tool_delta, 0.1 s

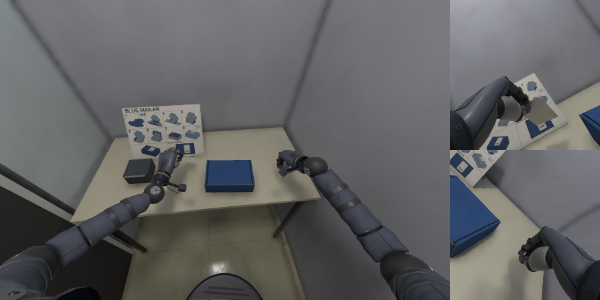R 261 607 467, -2 98 20, -25 -20 95, 0, tips 15 41 124, 21 51 125, 4 49 125, -12 51 122, -28 53 109. L -206 571 504, 20 59 78, 0 80 -60, 0, tips 15 -42 124, 20 -52 125, 4 -54 126, -12 -54 121, -28 -50 109. Base. Camera 747, 0 73 69, 100 0 0

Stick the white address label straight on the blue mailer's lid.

R515519506501502489501t501503499i500498499m500500500r500500500l500500500 L538501504500497498500t500491496i500509496m500503498r500500500l500500500 B500500500
